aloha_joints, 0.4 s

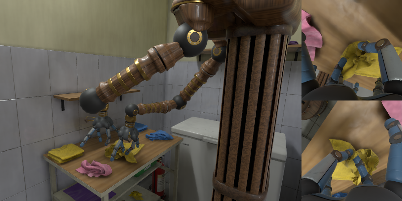R joints 16 39 -91 95 30 -92 78, 528 119 73, 16 0 -99, 99 -1 16, 1, tips 0 -7 180, 115 0 177, 0 14 180, -115 0 177. L joints 38 57 -94 85 -123 83 39, 699 156 109, 0 0 -100, 98 -18 0, 52, tips 0 36 179, 146 0 158, 0 -36 179, -144 0 160. Torso joints 528. Base. Camera -196 890 592, 57 -81 -17, -82 -58 3
[0.671, 1.001, -1.642, 1.478, -2.142, 1.456, 0.683, 0.27, 0.000, 0.036, 0.179, 0.146, 0.000, 0.158, 0.000, -0.036, 0.179, -0.144, 0.000, 0.160, 0.283, 0.689, -1.587, 1.667, 0.525, -1.601, 1.360, 0.01, 0.000, -0.007, 0.180, 0.115, 0.000, 0.177, 0.000, 0.014, 0.180, -0.115, 0.000, 0.177, 0.528, 0.000, 0.000, 0.000]

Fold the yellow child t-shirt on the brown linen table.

[0.653, 0.975, -1.674, 1.456, -2.160, 1.417, 0.628, 0.27, 0.000, 0.037, 0.179, 0.146, 0.000, 0.158, 0.000, -0.036, 0.179, -0.147, 0.000, 0.157, 0.310, 0.678, -1.643, 1.709, 0.428, -1.586, 1.392, 0.00, 0.000, 0.003, 0.174, 0.115, 0.000, 0.177, 0.000, 0.000, 0.172, -0.115, 0.000, 0.177, 0.528, 0.000, 0.000, 0.000]
